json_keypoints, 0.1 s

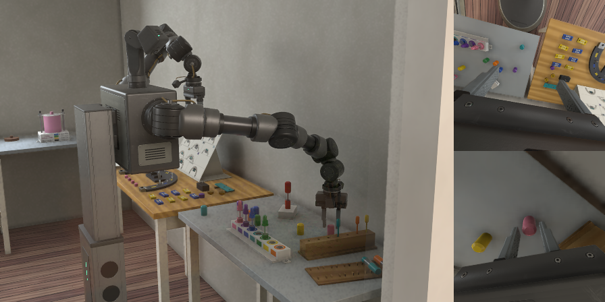R 662 -326 44, 0 0 -100, 71 -71 0, 37. L 331 160 422, 0 0 -100, 0 100 0, 110. Base. Camera -492 -1811 734, 43 88 -21, 90 -44 -2
{"right": {"points": [662.2, -326.1, 163.8, 641.4, -306.1, 43.9, 682.0, -346.7, 43.8]}, "left": {"points": [331.0, 159.5, 541.5, 331.0, 224.5, 421.5, 331.1, 94.5, 421.5]}, "base": [0.0, 0.0, 0.000]}

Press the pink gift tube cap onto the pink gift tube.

{"right": {"points": [663.3, -325.6, 141.6, 642.9, -305.6, 21.6, 683.5, -346.2, 21.6]}, "left": {"points": [331.2, 159.4, 541.8, 331.1, 224.4, 421.8, 331.2, 94.4, 421.8]}, "base": [-0.1, 0.0, 0.000]}
